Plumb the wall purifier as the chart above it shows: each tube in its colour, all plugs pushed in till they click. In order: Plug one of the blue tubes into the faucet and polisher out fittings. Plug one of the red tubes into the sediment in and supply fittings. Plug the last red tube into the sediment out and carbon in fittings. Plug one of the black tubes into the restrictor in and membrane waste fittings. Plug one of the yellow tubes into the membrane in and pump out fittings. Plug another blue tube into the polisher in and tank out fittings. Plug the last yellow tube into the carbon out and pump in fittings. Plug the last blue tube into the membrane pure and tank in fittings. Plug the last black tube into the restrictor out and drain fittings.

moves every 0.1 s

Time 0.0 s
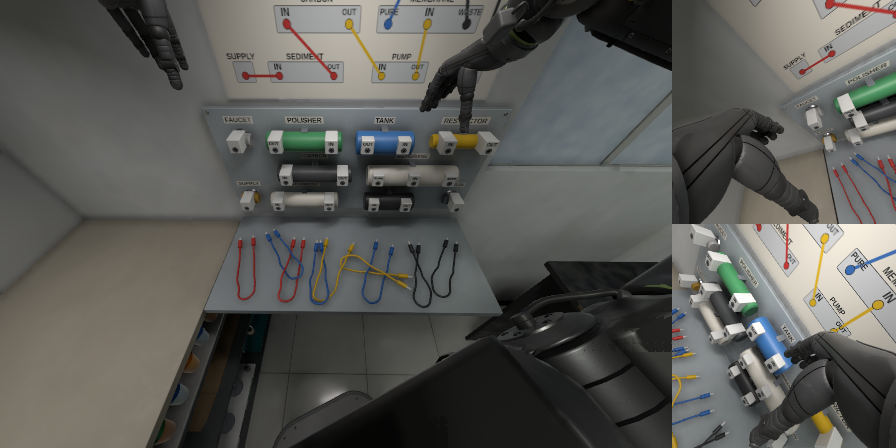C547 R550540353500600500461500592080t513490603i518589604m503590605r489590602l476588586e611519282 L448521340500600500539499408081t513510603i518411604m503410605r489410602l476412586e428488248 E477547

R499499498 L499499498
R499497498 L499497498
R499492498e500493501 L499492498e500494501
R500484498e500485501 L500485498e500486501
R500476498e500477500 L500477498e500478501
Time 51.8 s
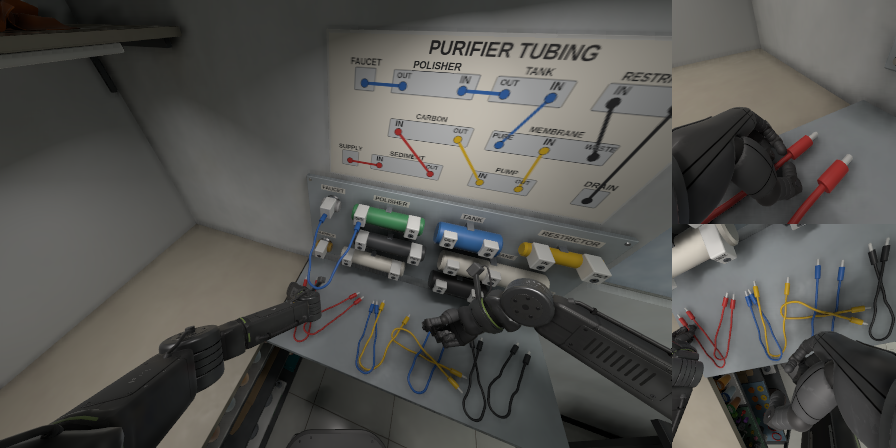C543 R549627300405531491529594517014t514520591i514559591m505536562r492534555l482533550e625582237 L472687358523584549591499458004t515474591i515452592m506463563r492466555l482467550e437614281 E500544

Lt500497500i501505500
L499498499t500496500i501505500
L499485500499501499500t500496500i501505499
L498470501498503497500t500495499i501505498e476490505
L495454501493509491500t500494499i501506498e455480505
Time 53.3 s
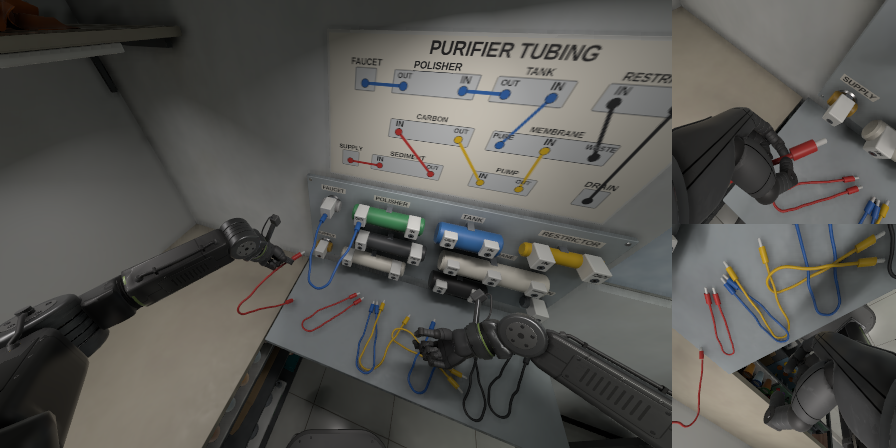C543 R544634296402509519507599488014t514520591i514559591m505536562r492534555l482533550e623587227 L470630347573568493549440437000t515468590i516454592m506463555r492466550l482467545e396586280 E500544

R487523485482527518500 L514436469487511487500m500500498r500499498e488472503
R486523485481527519500 L519438468488509488500m500499498l500499498e490465507
R486523485481527519500 L524441466488508489500r500499499e493462510
R485522486481527519500 L532446465488506490500r500499499e499466513
R485522485481527518500 L539452464489505491500l500499499e505470516
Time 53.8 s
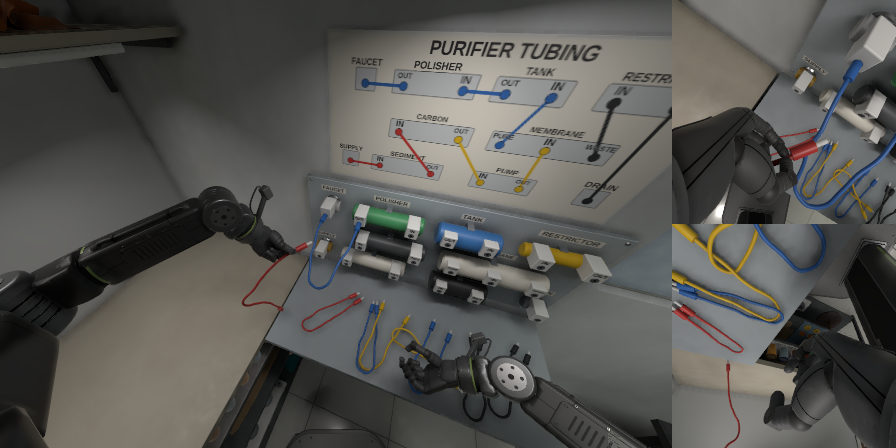C543 R539643292414495551475591468014t514520591i514559591m505536562r492534555l482533550e616596214 L477607335580554475532425442000t515468590i516454592m506462553r492465548l482466543e392573283 E500544

R485522486481527518500 L548461464489503493500e513476521
R485521486482527518500 L555470465490501495500e522485526
R484521486482527518500 L562482468491499497500e531491531
R484521486482527518500 L566492472493498498500e539499533
R484521486481527519500 L568501476494497499500
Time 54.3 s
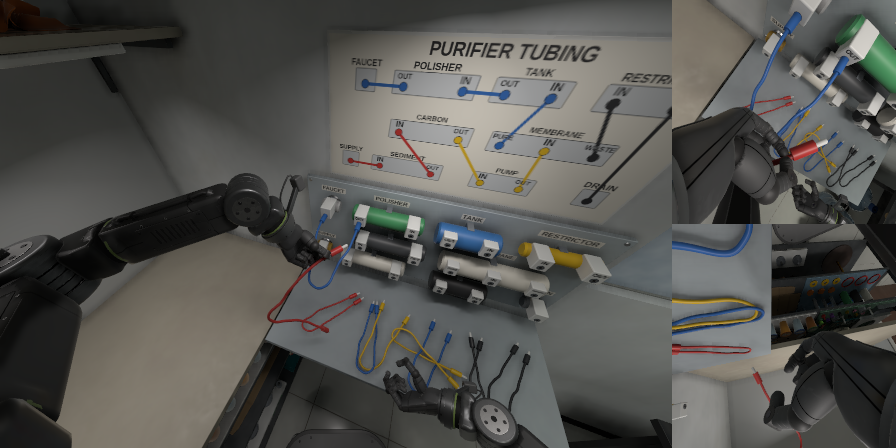C543 R533652287445494584436568464014t514520591i514559591m505536562r492534555l482533550e603604201 L501594320584543466525415453000t515468590i516454592m506462553r492464547l482465543e402566294 E500544

R484520487481527519500 L568509479495496501500
R483520487481527519500 L568516483496495502500
R484519488482527518500 L566521486497494502500
R485517489484524516500 L559522490498494502500
R488514490487520513500 L548520492499495502500
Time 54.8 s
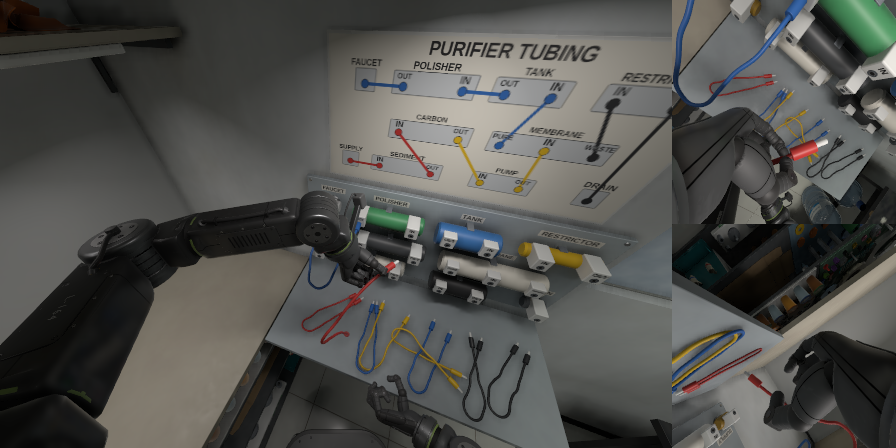C543 R528661283481508598411540479014t514520591i514559591m505536562r492534555l482533550e584608188 L528600314585543469530413460000t515468590i516454592m506462553r492464547l482465543e425570305 E500544

R492509493491513509500 L530513495
L515507497
L504502499500499500500
hold
hold
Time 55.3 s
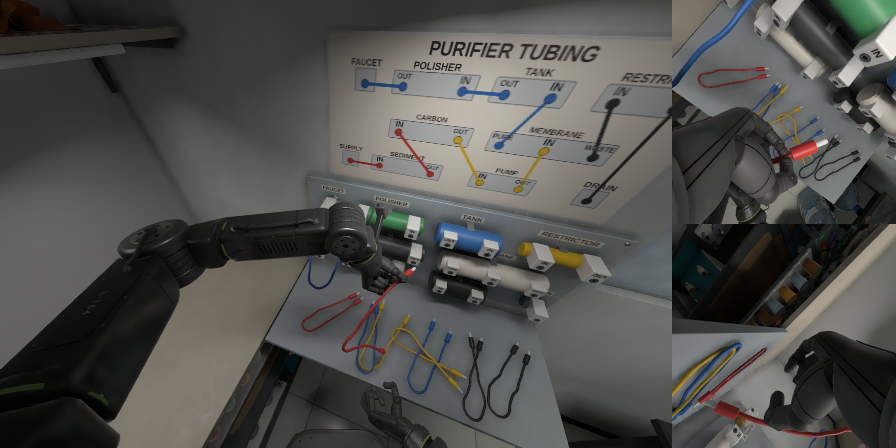C543 R526664282491515599406531487014t514520591i514559591m505536562r492534555l482533550e578609185 L536603313585544471532413462000t515468590i516454592m506462553r492464547l482465543e433572307 E500544

hold
hold
hold
R500500500
hold
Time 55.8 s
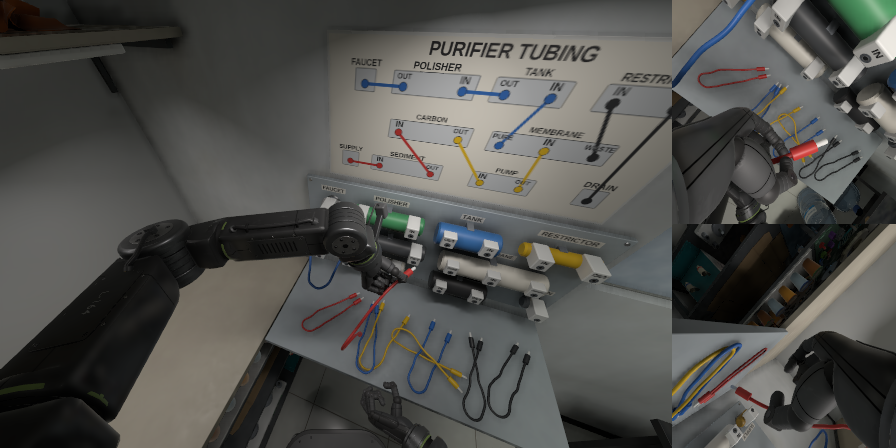C543 R526664282491515599406531487014t514520591i514559591m505536562r492534555l482533550e578609185 L536603313585544471532413462000t515468590i516454592m506462553r492464547l482465543e433572307 E500544

hold
hold
hold
hold
hold
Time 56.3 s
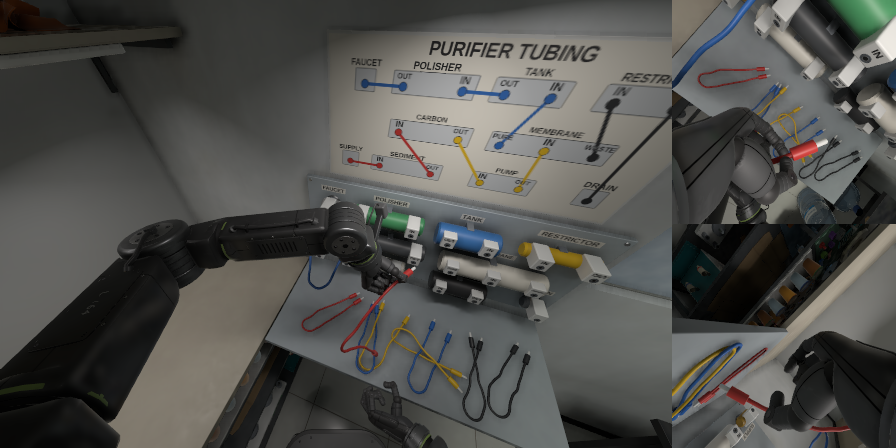C543 R526664282491515599406531487014t514520591i514559591m505536562r492534555l482533550e578609185 L536603313585544471532413462000t515468590i516454592m506462553r492464547l482465543e433572307 E500544

hold
hold
hold
hold
hold
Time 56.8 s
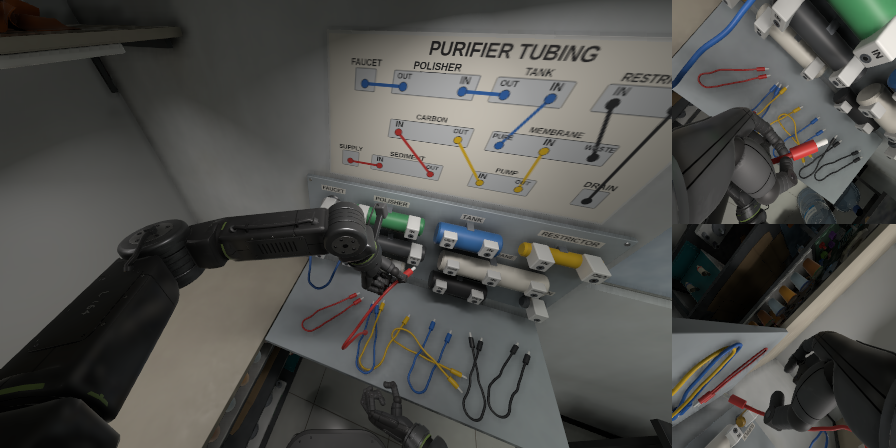C543 R526664282491515598406531487014t514520591i514559591m505536562r492534555l482533550e578609185 L536603313585544471532413462000t515468590i516454592m506462553r492464547l482465543e433572307 E500544

hold
hold
hold
hold
hold
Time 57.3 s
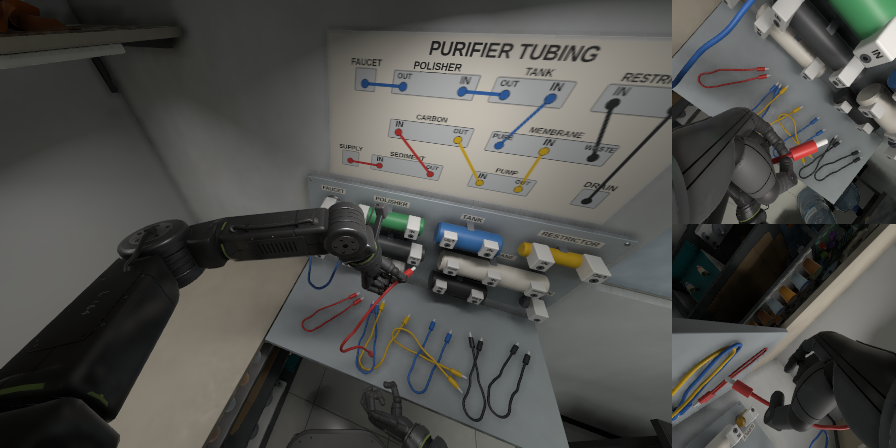C543 R526664282491515598406531487014t514520591i514559591m505536562r492534555l482533550e578609185 L536603313585544471532413462000t515468590i516454592m506462553r492464547l482465543e433572307 E500544

hold
hold
hold
hold
hold
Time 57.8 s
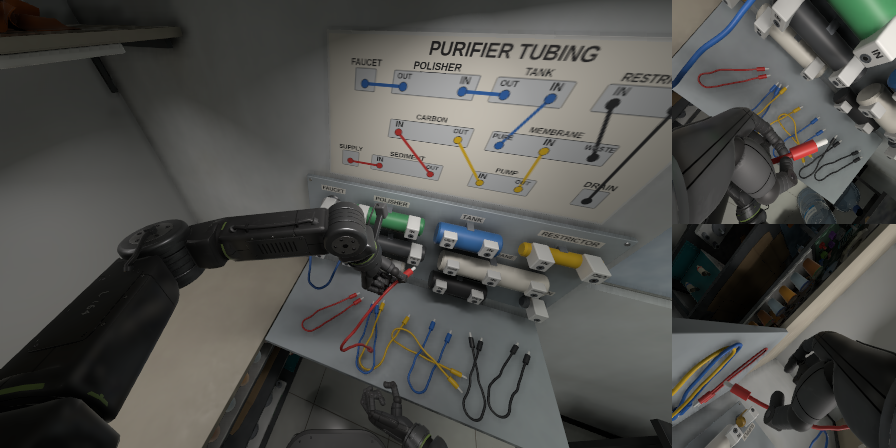C543 R526664282491515598406531487014t514520591i514559591m505536562r492534555l482533550e578609185 L536603313585544471532413462000t515468590i516454592m506462553r492464547l482465543e433572307 E500544

hold
hold
hold
hold
hold
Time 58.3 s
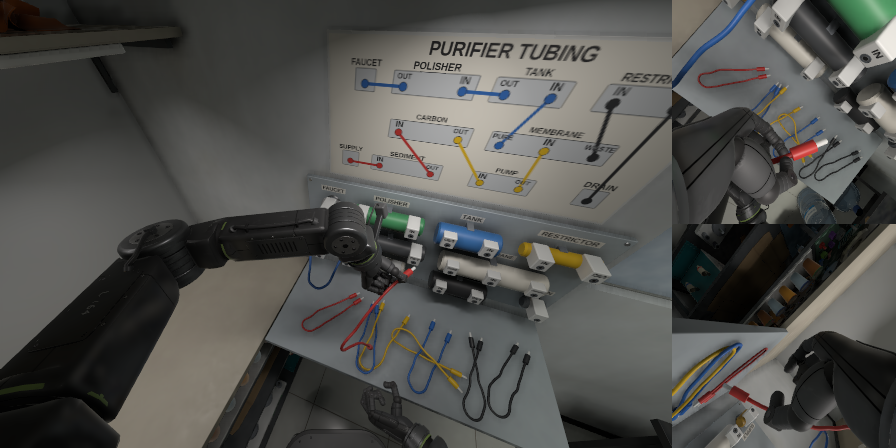C543 R526664282491515598406531487014t514520591i514559591m505536562r492534555l482533550e578609185 L536603313585544471532413462000t515468590i516454592m506462553r492464547l482465543e433572307 E500544

hold
hold
hold
hold
hold
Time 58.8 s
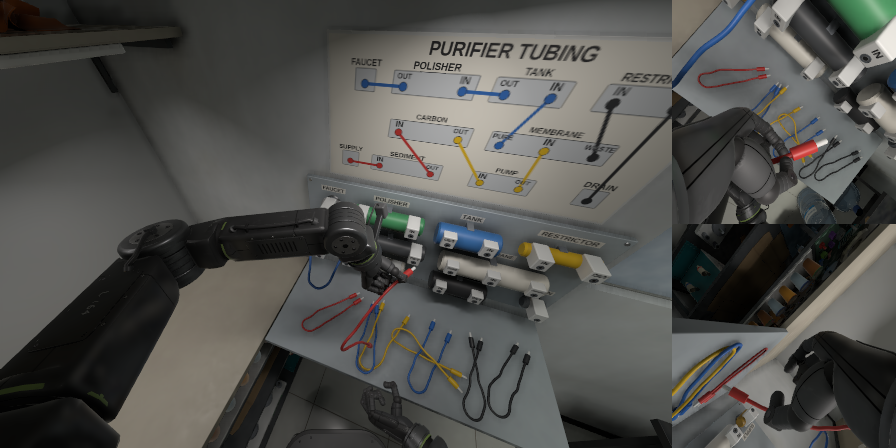C543 R526664282491515598406531487014t514520591i514559591m505536562r492534555l482533550e578609185 L536603313585544471532413462000t515468590i516454592m506462553r492464547l482465543e433572307 E500544

hold
hold
hold
hold
hold
R498497510498495499500
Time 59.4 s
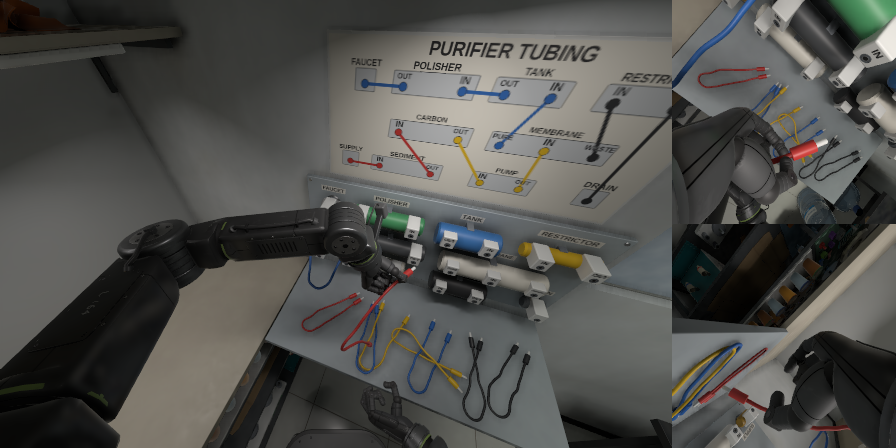C543 R526664282491515598406531487014t514520591i514559591m505536562r492534555l482533550e578609185 L536603313585544471532413462000t515468590i516454592m506462553r492464547l482465543e433572307 E500544

R496494522496489498500
R495492535494483497500
R498493540493481496500 L501500500
R503495538493483495500e571477623
R507499532493486495500e543474596 Le500496501
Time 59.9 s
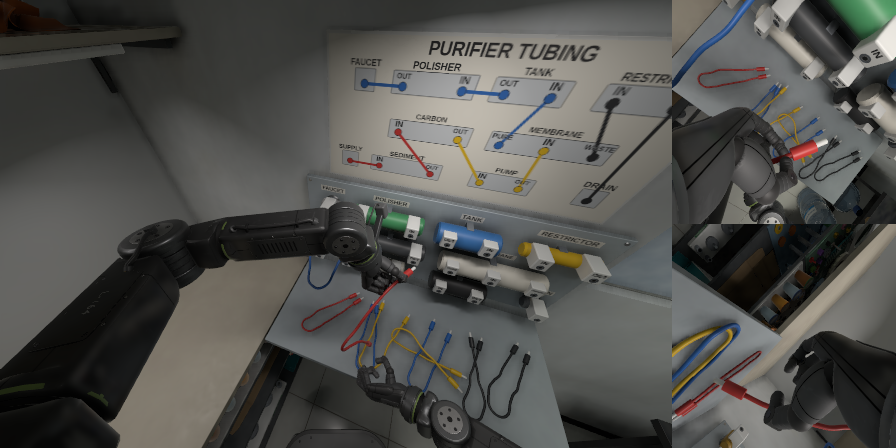C543 R523661294472522593412532466014t514520591i514559591m505536562r492534555l482533550e607608222 L536604313585544471532413462000t515468590i516454592m506462553r492464547l482465543e432572307 E500544

R505505524495491496500
R501510519 L498498496500500500500
R498511516 L498499497
R496509515
R496506514
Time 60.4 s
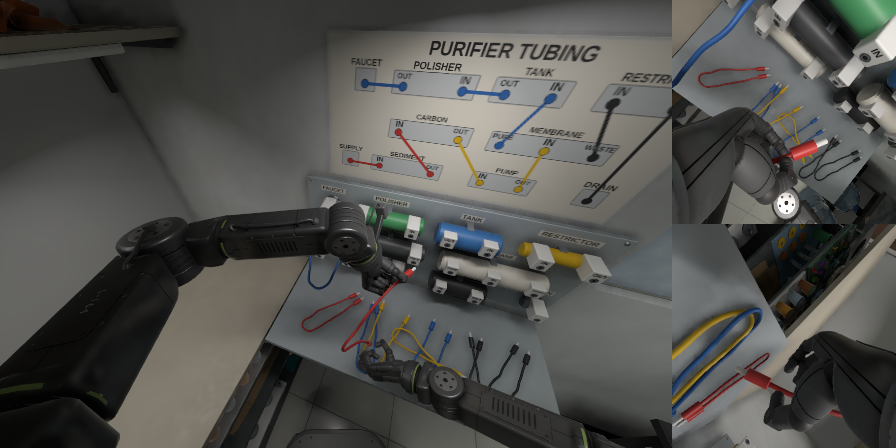C543 R524665303466527590416533458014t514520591i514559591m505536562r492534555l482533550e610606238 L536603313585544471532413462000t515468590i516454592m506462553r492464547l482465543e432571307 E500544

R495503512
R496501508
hold
hold
hold
